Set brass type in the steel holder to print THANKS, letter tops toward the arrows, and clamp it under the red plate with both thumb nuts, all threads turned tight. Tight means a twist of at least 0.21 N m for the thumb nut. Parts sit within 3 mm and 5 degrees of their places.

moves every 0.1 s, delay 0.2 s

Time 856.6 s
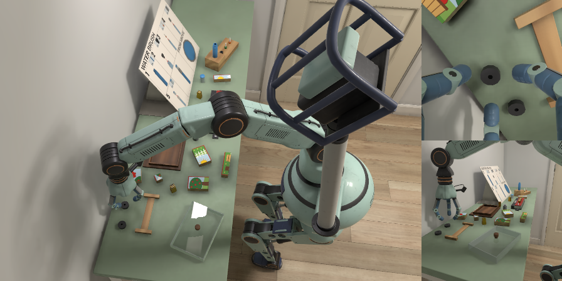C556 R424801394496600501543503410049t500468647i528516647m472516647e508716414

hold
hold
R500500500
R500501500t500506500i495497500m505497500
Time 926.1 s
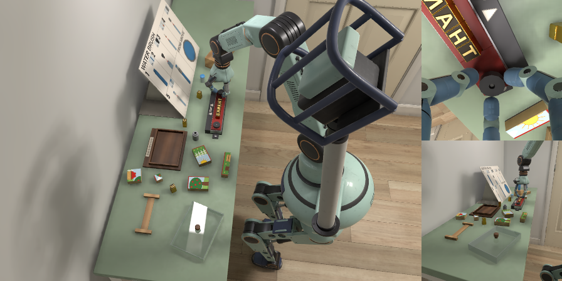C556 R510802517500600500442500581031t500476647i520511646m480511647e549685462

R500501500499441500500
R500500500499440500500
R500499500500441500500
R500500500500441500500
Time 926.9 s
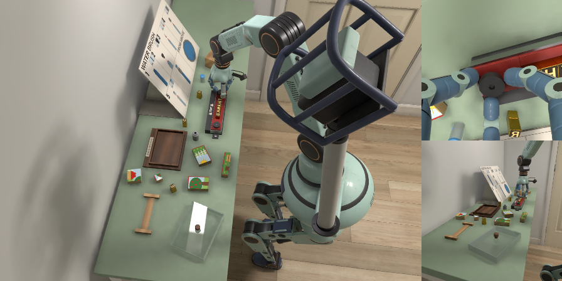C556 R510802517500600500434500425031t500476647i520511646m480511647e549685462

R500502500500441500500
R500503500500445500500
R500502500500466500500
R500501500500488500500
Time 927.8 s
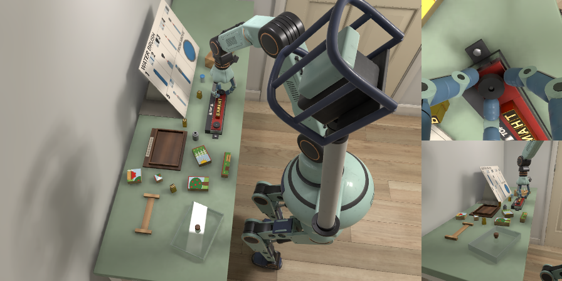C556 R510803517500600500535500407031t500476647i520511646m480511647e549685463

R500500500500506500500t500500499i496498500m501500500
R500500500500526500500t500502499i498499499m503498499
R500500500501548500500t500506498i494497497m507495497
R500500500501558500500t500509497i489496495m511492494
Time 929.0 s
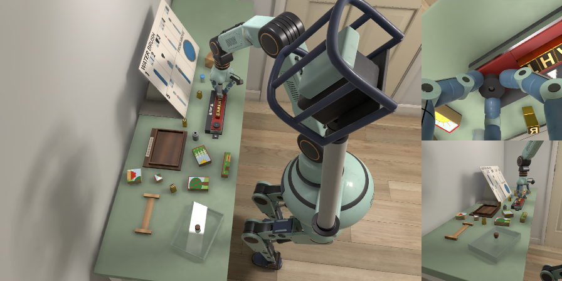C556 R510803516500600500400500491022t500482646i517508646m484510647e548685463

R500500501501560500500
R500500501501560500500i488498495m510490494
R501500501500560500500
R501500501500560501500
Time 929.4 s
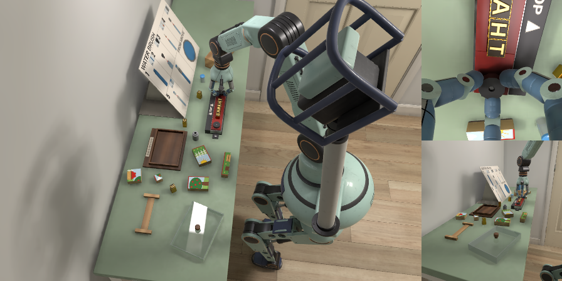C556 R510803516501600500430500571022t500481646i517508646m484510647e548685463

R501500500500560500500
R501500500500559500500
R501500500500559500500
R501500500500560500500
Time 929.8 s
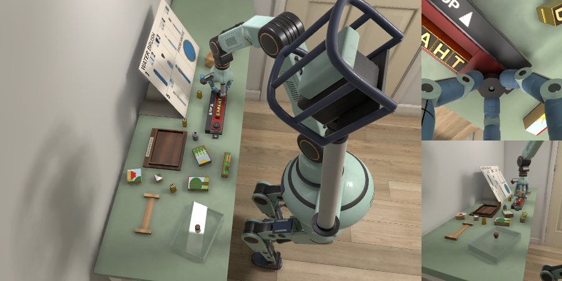C556 R510803517500600500512500599022t500481646i517509646m484510647e548685463

R501500500500559500500
R501500500500560500500
R501500500500561500500
R501500500500560500500
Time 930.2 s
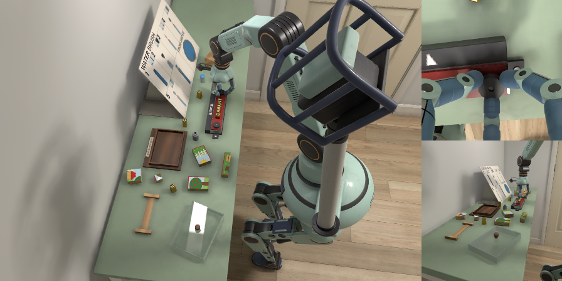C556 R510803517500600499585501553022t500481646i516509646m484509647e549685463

R500500499500559499500
R500500499500560499500
R500500499500556500500
R500500499501534500500i488499496
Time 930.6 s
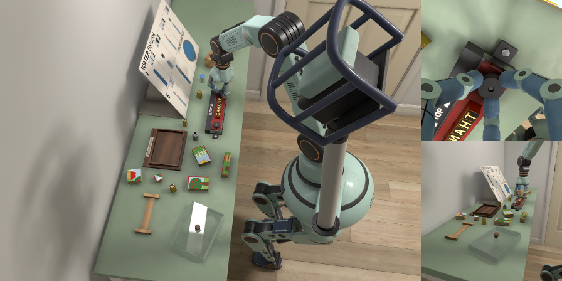C556 R510803517500600499594500467022t500481646i516509646m483509647e549685463

R500500500500512500500
hold
hold
R500499499500498500500t500505498i493499497m508494496
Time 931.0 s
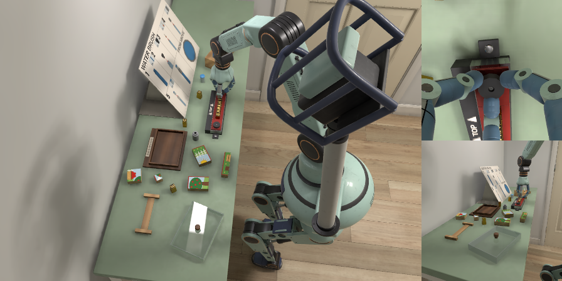C556 R511803517499600500572500431022t500481646i516509646m483509647e549685463

R500499499500494500500t500502499i498500499m503498499
R500498499500474500500t500499500i501500500m499501500
R500496499500453500500t500497500i503501500m498502500
R499496500500444500500t500497500i503502500m497502500
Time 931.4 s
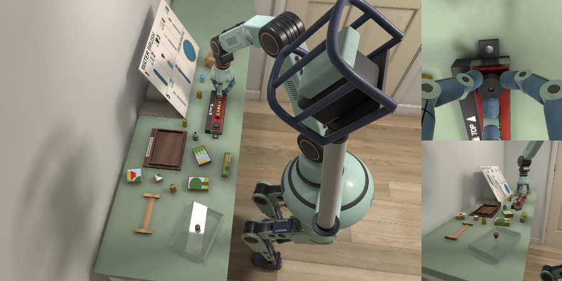C556 R511803517499600500578500438023t500480647i516510646m482509647e549685463

R500498500500442500500
R500500500500442500500
R500500500500443500500i501500500
R500500500500442500500i501500500m500501499
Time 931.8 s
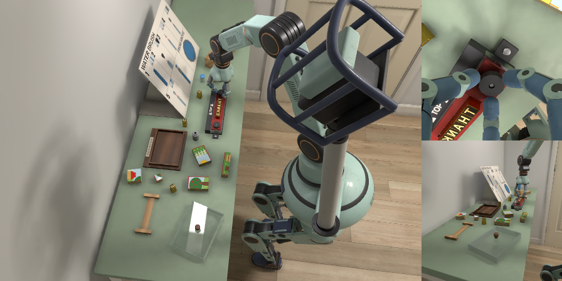C556 R510802517500600499599500515030t500477647i519511646m479511647e549685462

R500500500500442500500
R500500500500442500500
R500500500499442500500
R500500500499442500500
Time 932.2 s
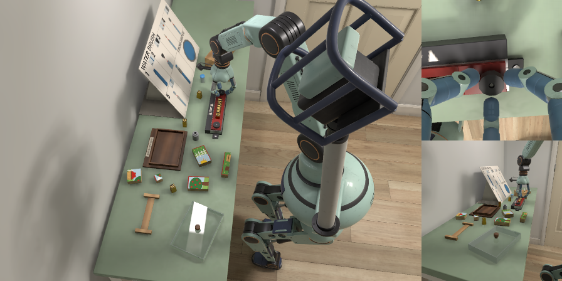C556 R510802517500600500552500585031t500477647i520512646m479512646e549685462

R500500501500443500500
R500500500500442500500
R500500500500442500500
R500500500500443500500
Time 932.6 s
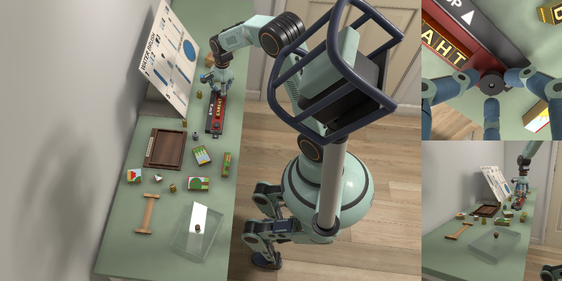C556 R510802517500600500468500595031t500477647i520512646m479512646e549685462

R500500500500442500500
R500500500500442500500
R500500500500442500500
R500500500500443500500
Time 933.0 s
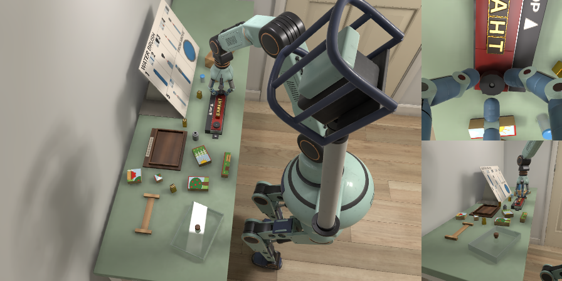C556 R510802517500600500407500536031t500477647i520512646m479512646e549685462

R500500500500442499500
R500500500500443499500
R500500500500443500500
R500500500500443500500
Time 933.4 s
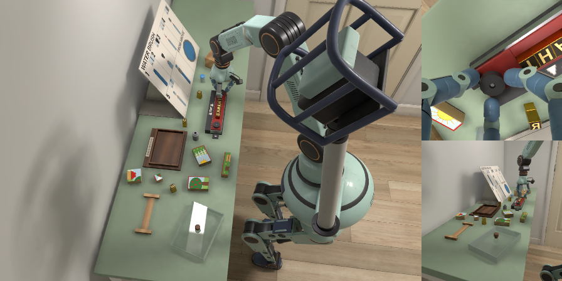C556 R510802517501600501412501452031t500477647i520512646m479512646e549685462

R500500500500442500500
R500503500500442500500
R500505500500446500500
R500503500500466500500
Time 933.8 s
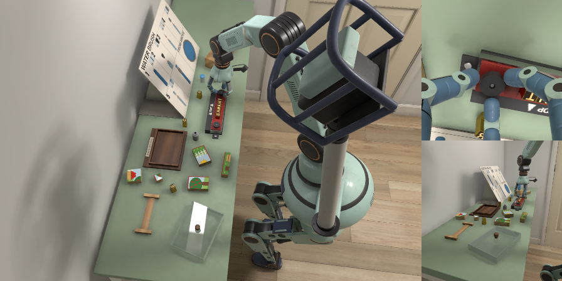C556 R510802517500600501480501402031t500477647i520512646m479512646e549685462

hold
R500500500500498500500
hold
R500500500
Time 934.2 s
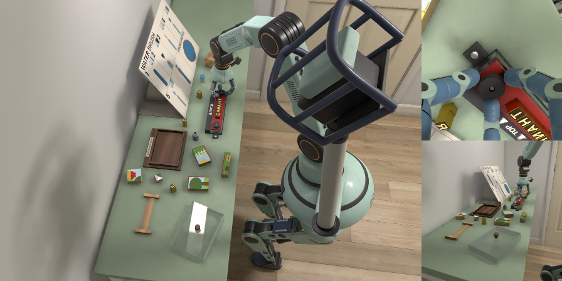C556 R510803517500600501521501402031t500477647i520512646m479512646e549685463

Rt500506500i496498500m504498500
R500500500500501500500
Rt500506500i496498500
R500500500500502500500t500500499i500499500m504498500
R500500500500507500500t500505498i495497498m504497498
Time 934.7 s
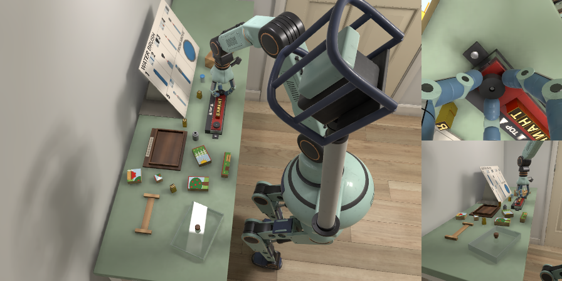C556 R510803517500600500520501402025t500481647i518511647m482511647e549685463

R500500499500526500500t500513494i485491492m514491493
R500500500500547500500t500518492i480489488m518489489
R500500500500556500500i479489488m519488489
R500500500500558500500t500519490i477489486m521487486
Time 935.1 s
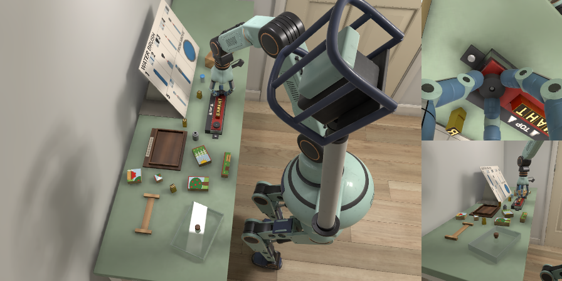C556 R510803517500600501481501402021t500482647i517509646m484510646e549685463

R500500500500559500500t500520489i475488484m523485484
R499500500500558500500t500521488i474487483m524484483
R499499500500559500500
R499500500500559500500i473489484m523484484
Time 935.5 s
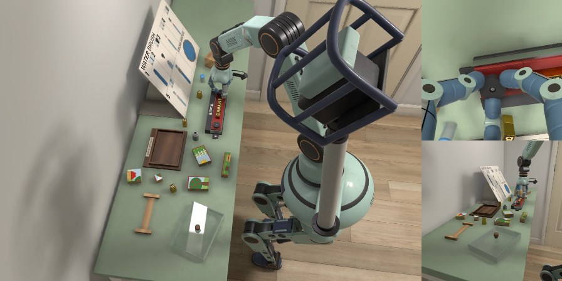C556 R511803517501600500413501451020t500483646i517508646m484510646e548685463

R499500500500558500500
R499500501501559500500
R499499501501559500500
R500499501500558500500
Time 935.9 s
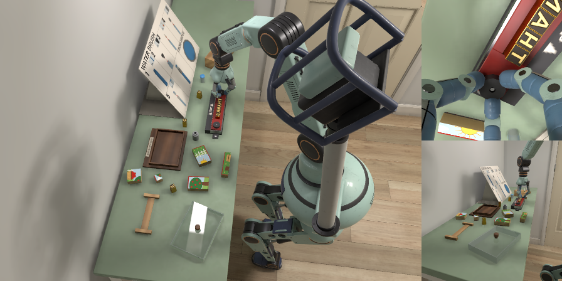C556 R511803516501600500407501536020t500483646i516508646m484510646e548685463

R500500501500559501500
R500499501501556500500
R500499502500543500500
R500499502500529500500
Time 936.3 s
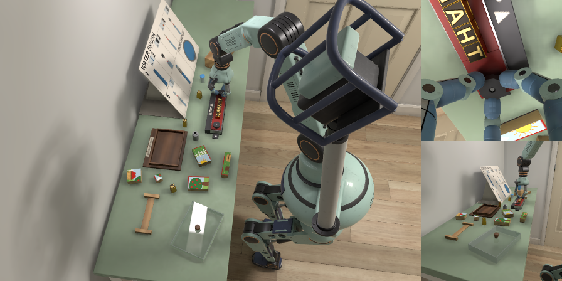C556 R510803516501600500467501594020t500483646i516508646m484510646e548685463

R501499501500523500500
R501499501501522500500t500521489i473490484m523483484
R501499501501521500500
R501499501500521500500
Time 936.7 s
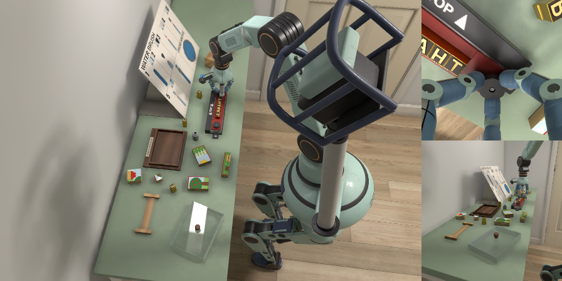C556 R510803516500600499506501600020t500483646i516508646m484510646e548685463

R501499501500521500500
R501499501500521500500
R501499501500521500500i472492484
R501499501500521500500
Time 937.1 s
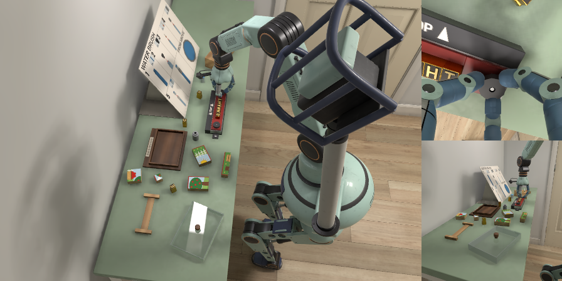C556 R510803516500600499537501593020t500483646i517507646m485511646e548685463

R501499501500521500500i471493483m522481483
R501499501501522500500
R501499501501522500500
R501499501500520500500
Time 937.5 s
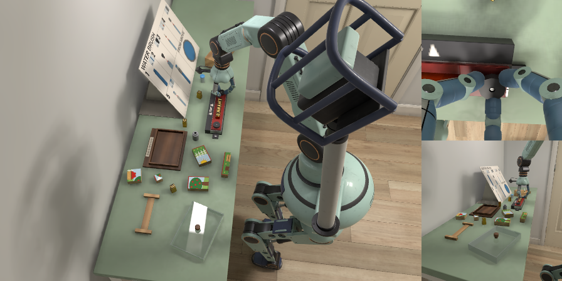C556 R510803517500600499564501577020t500483646i517507646m485511646e548685463

R501499501500516500500i470495483m520478483
R501499500500511500500
R501499500500508500500
R501500501500508500500m517476484
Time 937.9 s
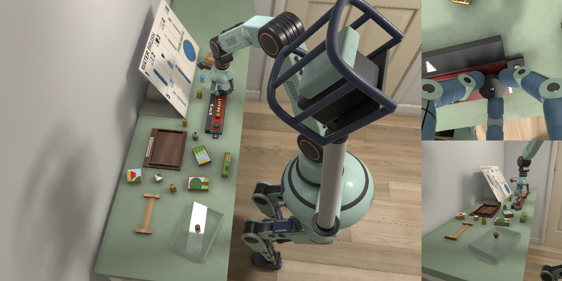C556 R510803517500600499580501560020t500483646i515510646m487513645e548685463

R500500500500499500500
Ri473491483m516475484
hold
hold
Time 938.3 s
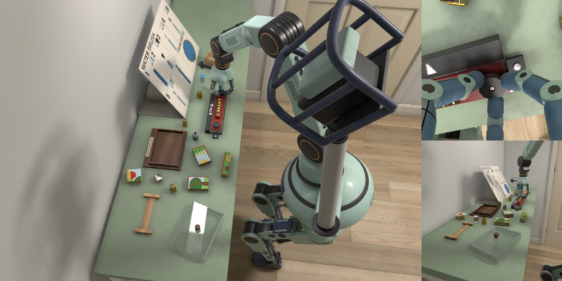C556 R510803517499600499580501560020t500482647i514511646m487512645e549685463

Rt501521488i474490484m516474483
Rt500515493i481492490m512481490
Rt500505498i494498498m504494498
Rt500499500i501501500m499501500
Rt500497500i502502500m497502500
Rt500494500i504503500m495502500
Rt500481499i516509500m481507500
